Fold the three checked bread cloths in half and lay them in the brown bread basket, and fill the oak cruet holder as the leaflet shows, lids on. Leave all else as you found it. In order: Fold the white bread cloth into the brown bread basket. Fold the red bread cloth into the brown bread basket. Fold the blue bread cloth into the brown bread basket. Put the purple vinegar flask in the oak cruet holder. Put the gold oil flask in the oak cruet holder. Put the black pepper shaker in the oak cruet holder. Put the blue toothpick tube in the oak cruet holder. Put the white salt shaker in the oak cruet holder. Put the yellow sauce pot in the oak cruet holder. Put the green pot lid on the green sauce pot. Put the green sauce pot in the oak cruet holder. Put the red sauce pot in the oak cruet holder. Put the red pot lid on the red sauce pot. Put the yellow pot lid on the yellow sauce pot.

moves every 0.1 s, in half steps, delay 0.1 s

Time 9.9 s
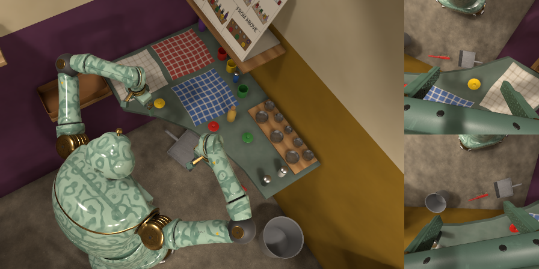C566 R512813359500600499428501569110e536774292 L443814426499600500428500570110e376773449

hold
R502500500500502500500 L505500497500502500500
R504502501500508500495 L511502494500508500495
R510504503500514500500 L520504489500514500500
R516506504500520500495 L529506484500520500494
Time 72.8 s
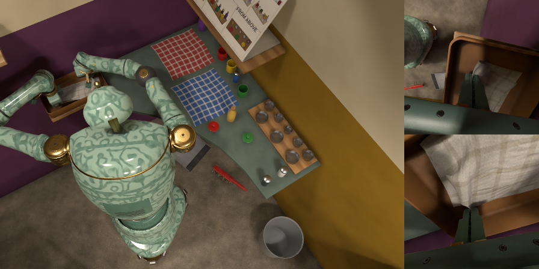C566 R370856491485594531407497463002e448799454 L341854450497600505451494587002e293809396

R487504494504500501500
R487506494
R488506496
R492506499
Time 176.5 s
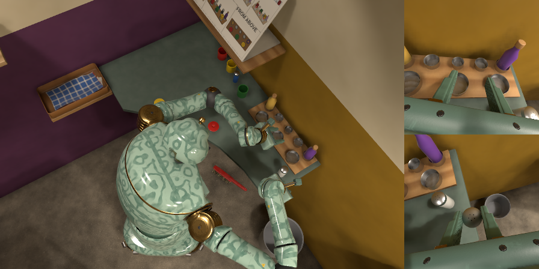C566 R594836344549583526546500411033e571790257 L592833402577558527533500406050e519828447

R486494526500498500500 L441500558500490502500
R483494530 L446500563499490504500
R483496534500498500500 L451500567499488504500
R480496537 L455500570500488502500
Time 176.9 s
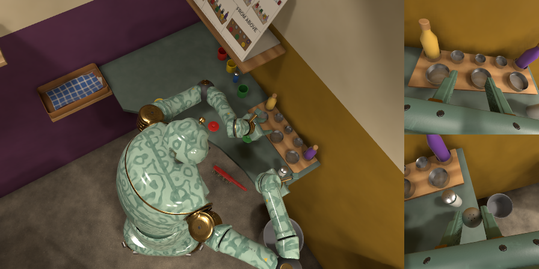C566 R591835349549583526546501411033e574788263 L580834414574559532539500408050e511829457

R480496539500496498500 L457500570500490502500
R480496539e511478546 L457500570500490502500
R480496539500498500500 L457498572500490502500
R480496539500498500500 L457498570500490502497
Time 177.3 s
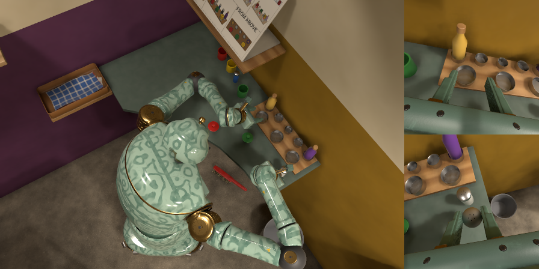C566 R587835358549583527548500412033e577784272 L571834428571560537546500411050e500828468

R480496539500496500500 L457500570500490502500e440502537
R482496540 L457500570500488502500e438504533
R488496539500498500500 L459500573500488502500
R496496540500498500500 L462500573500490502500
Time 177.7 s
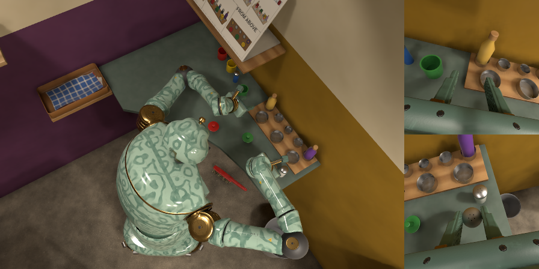C566 R584835365548583528550500413033e580781282 L563834442568561541552500414047e487828476

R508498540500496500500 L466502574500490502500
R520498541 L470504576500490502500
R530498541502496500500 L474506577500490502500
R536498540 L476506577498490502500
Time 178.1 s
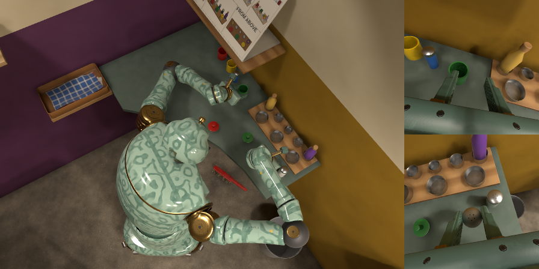C566 R585834375547583528551500414033e581780290 L555834459564562546559500419047e473827482

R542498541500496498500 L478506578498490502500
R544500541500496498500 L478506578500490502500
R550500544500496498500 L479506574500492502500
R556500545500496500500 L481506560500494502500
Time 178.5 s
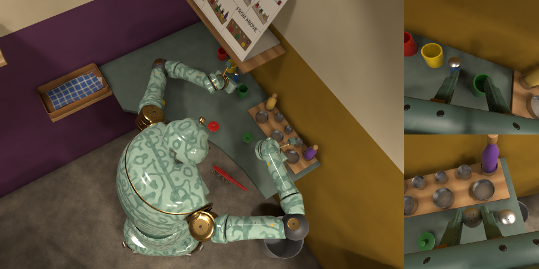C566 R594834384547583530554500416033e582783296 L551836476559563550564500424047e460826484

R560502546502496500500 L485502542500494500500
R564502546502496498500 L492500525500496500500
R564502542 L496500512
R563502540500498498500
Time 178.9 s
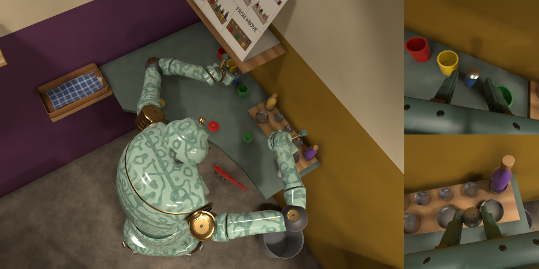C566 R606835394546583531556500417033e584786304 L548837486557564552567500426047e454825485

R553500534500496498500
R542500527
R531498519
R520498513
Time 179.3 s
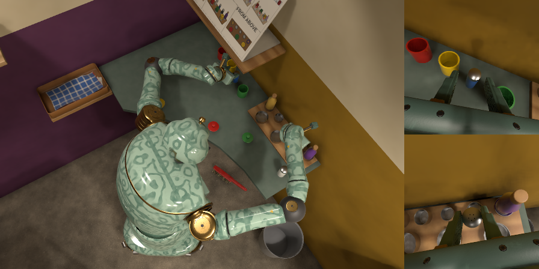C566 R618836402545583532558500418033e584789311 L548837486557564552567500426047e453825485

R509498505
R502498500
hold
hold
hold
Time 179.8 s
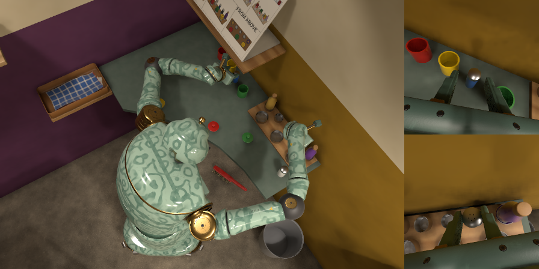C566 R621836403546583532558500418033e584790314 L548837486557564552567500426047e453825485

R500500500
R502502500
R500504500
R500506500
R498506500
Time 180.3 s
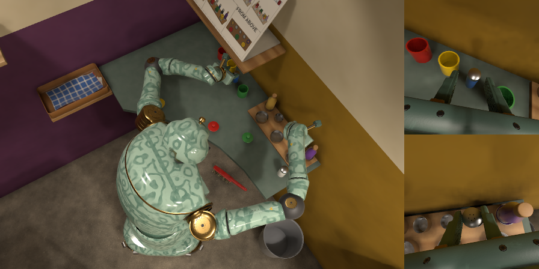C566 R621837404545583532558500418033e584790314 L548837486557564552567500426047e453825485

R498506500
R498504500
R500504498
R500506498
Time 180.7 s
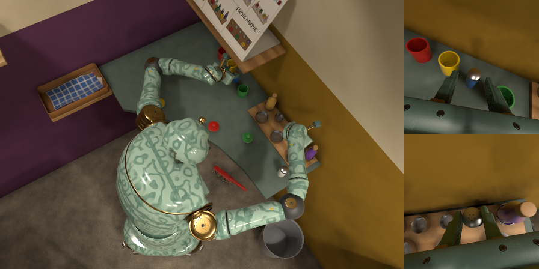C566 R621839404546583532558500418033e584791314 L548837486557564552567500426047e453825485

R498506500
R498506500
R498506500
R498506498
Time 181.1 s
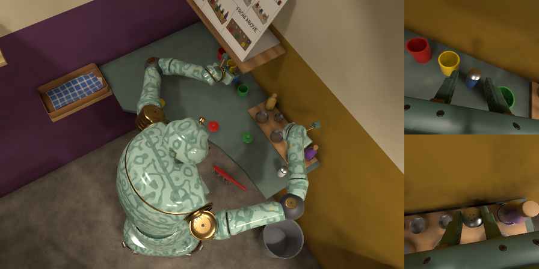C566 R621841404545583532558500418033e584792314 L548837486557564552567500426047e453825485

R500504498e500498502
R500504500e498494500
R498504500e500498502
R498506500
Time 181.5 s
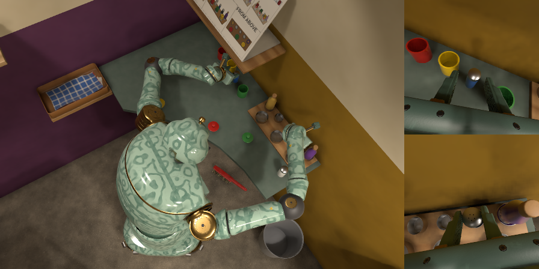C566 R621842404546583532558500418033e584792314 L548837486557564552567500426047e453825485

R498506498
R498504498
R498504498
R500506500
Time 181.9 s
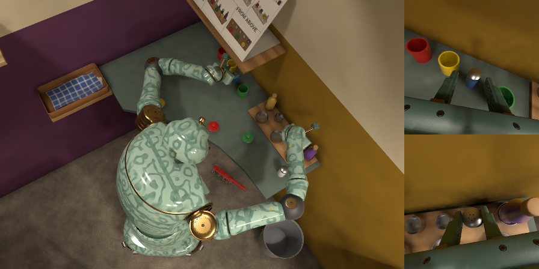C566 R621843404545583532558500418033e584792314 L548837486557564552567500426047e453825485

R500506500
R500498500
hold
hold
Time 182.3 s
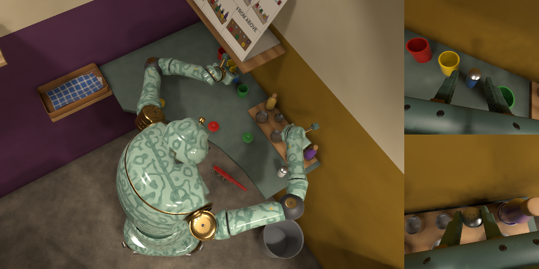C566 R621843404545583532558500418033e584793314 L548837486557564552567500426047e453825485

hold
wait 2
R500498500500500500513
hold
hold
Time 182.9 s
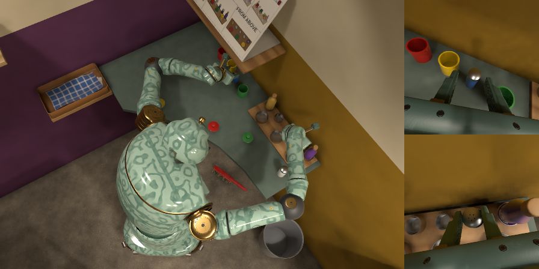C566 R621843404545583532558500418041e584793314 L548837486557564552567500426047e453825485

hold
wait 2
R496496497
R495490495
R493482495
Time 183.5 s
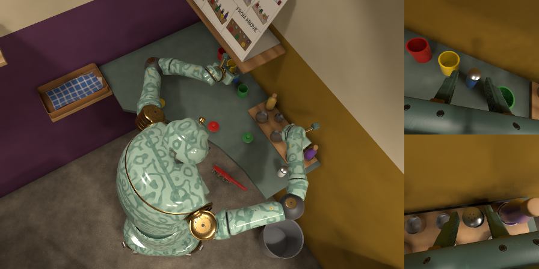C566 R621843404545583532558500418046e584793314 L548837486557564552567500426047e453825485

R491474493
R487468490
R482464485
R475466476502502498500
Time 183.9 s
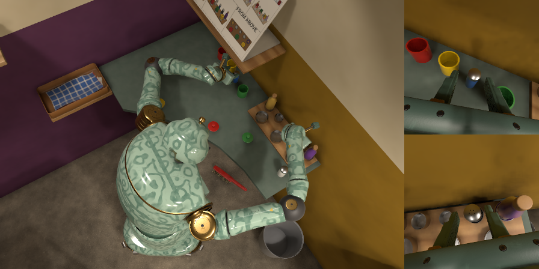C566 R619837402546583532558500418046e584790312 L548837486557564552567500426047e453825485

R469474463503506496500 L500502500
R465486452503508496504 L502502498
R463496448503508496500 L502504498
R464504446501510496505
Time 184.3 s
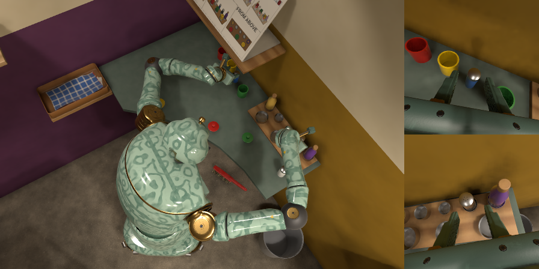C566 R612833394549581532554500416050e583785304 L548838486557564552567500426047e453825485

R464506446501510496500 L500504500
R463506448503510496500 L502504500
R463504448503510496500 L502504498
R464504446503508494504 L502502498
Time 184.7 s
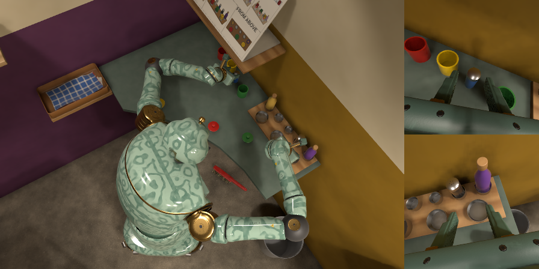C566 R605834383554579530548500412051e583784295 L549839486557564552567500426047e454825485

R461504448503508494500 L500502498
R463506448503510496500 L502502500
R465506448501510496500 L502504500
R471516453501508496503 L506510503
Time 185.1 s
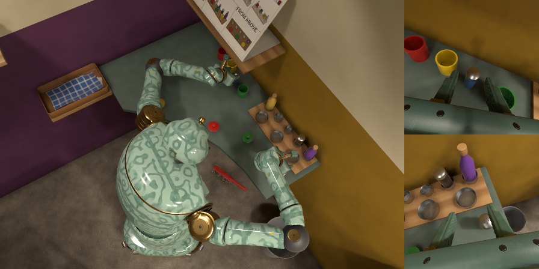C566 R597835371559576528543500410055e581783286 L549840486557564552567500426047e454826484

R483530463501508496500 L509516507
R499542480500506498500e505512495 L514522512
R513544496 L516524515
R519538505 L514522512
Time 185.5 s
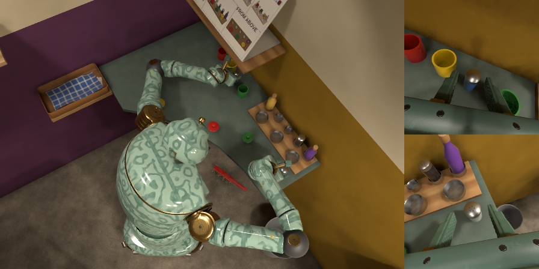C566 R595842365562574526538500408058e581785282 L552844488557564552567500426047e455828484

R521530507 L512518512
R517522507 L510514512
R513514506 L509510509
R508508503 L505506505
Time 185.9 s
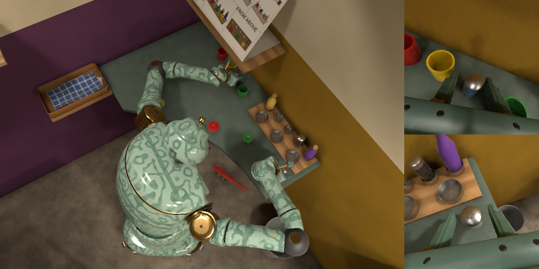C566 R599848367562574525538500408058e583789284 L555847491557564552567500426047e456830483

hold
hold
R498498500
hold
R498498500500500500460 L500498498500500500460
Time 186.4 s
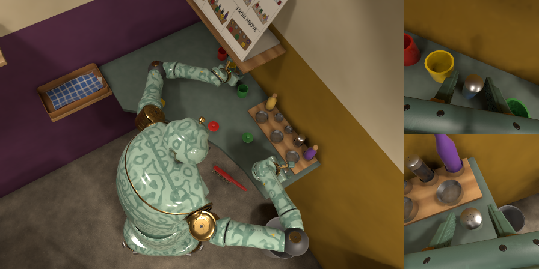C566 R600849367562574526538500408058e583790284 L555848491557564552567500426047e457830483

R498498500500500500460 L498498498500500500460
R500498500500500500460 L498498500500500500464
R500500498500500500490
R500500500500500500490
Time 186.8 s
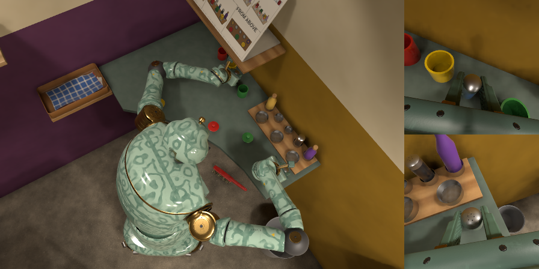C566 R600849367562575525538500408033e583790284 L555848491557564552567500426027e457830483

R498500500500500500490
hold
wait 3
L498488498
L498474498
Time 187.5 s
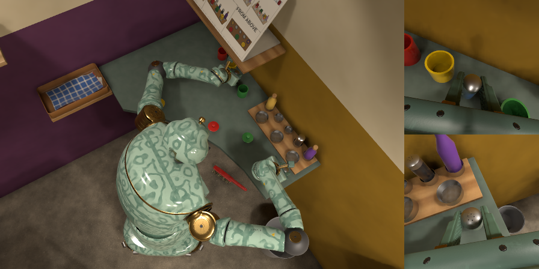C566 R600849367562574525538500408033e583790284 L555848491557564552567500426027e457830483

L496460497500502500500
L497450493
L499440482500504500500
L503438466500506500500
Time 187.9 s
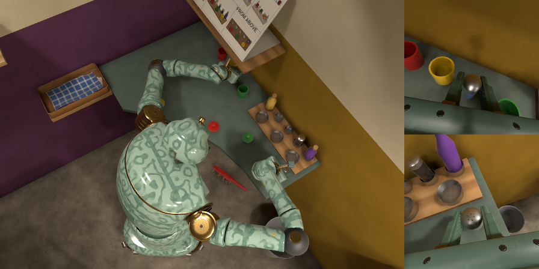C566 R600849367562574525538500408033e583790284 L555841491557564551567500425027e458827484

L512456445500506500500
L521476430500508500500
L526490421500510500500
L526496421498510500500
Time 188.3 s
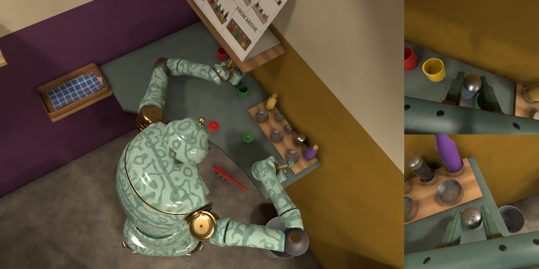C566 R600849367562574525538500408033e583790284 L557831480559564548563500422027e465825484

L528502421498510500500
L534502424500510500500
L539504427500510500500
L543504430500512500500
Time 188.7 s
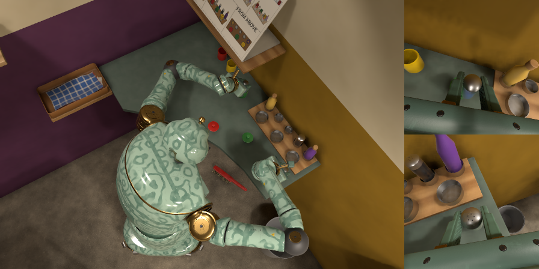C566 R600849367562574525538500408033e583790284 L563831464563564544557500418027e477826481

L545508430500512500500
L545506430500514498500
L545506430500514498500
L545508432498512500500
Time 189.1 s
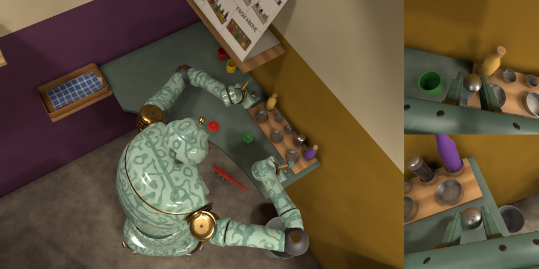C566 R600849367562574525538500408033e583790284 L573833449566564538550500413027e490827475

L547508430498512500500
L549506433500514500500
L554506439500512500500e551512455
L559508446500510498500
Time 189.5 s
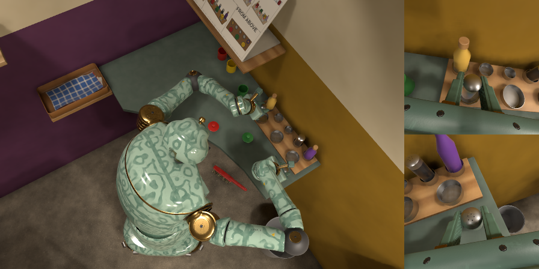C566 R600849367562574526538500408033e583790284 L583835434569565532542500409027e501828467

L566508455500506498500
L570506464500504498500
L572506468500504500500
L571506470
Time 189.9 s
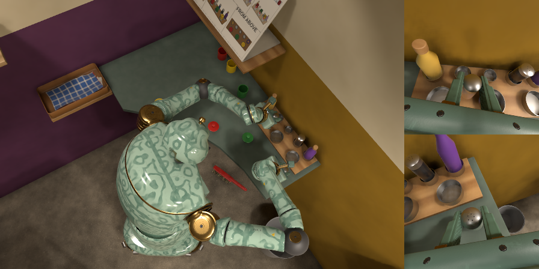C566 R600849367562574525538500408033e583790284 L597836424571565528537500407027e511829457

L562506475500502498500
L552504480500502498500
L539502486
L526500490500502498500
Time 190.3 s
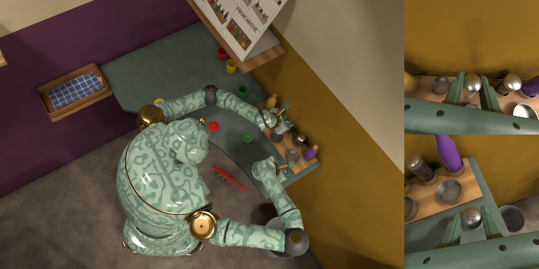C566 R600849367562574526538500408033e583790284 L610838419571565527536500407027e519827448

L513500496
hold
hold
hold
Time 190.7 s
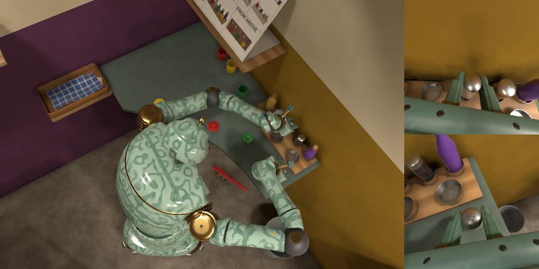C566 R600849367562574526538500408033e583790284 L614838417572564527535500406027e520826445

L500500502
L502502502
L502504502
L500504502
L498504500
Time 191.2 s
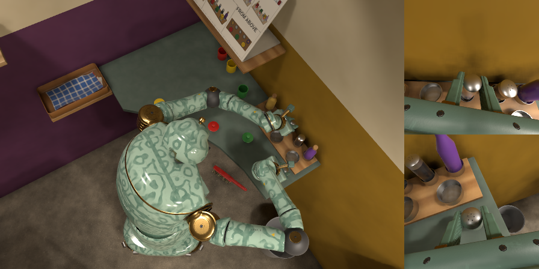C566 R600849367562574526538500408033e583790284 L614839418572564527535500406027e520826445

L498504500
L500506500
L500506500
L498506500
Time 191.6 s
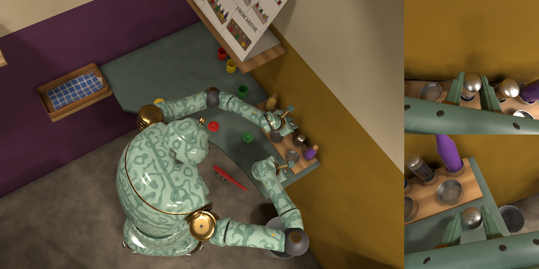C566 R600849367562574526538500408033e583790284 L614840418572564527535500406027e520827445

L498506498
L498506500
L498506500
L498506500
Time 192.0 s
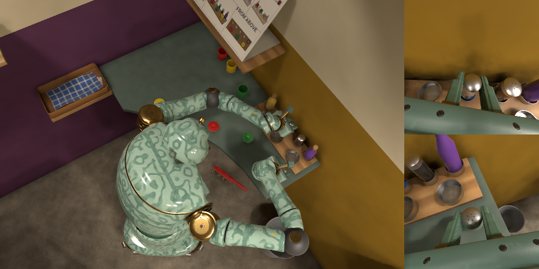C566 R600849367562574526538500408033e583790284 L614842418572564527535500406027e520828445

L500506498
L500504500
L498504500
L498506500
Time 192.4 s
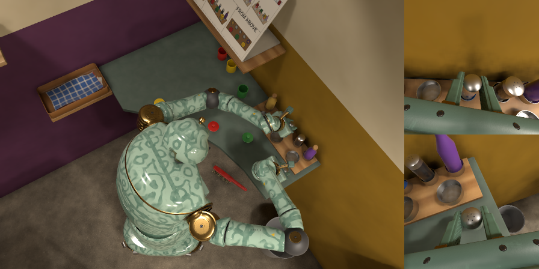C566 R600849367562574526538500408033e583790284 L614843418572564527535500406027e520829445

L500506500
L500506500
L498506498
L498498500
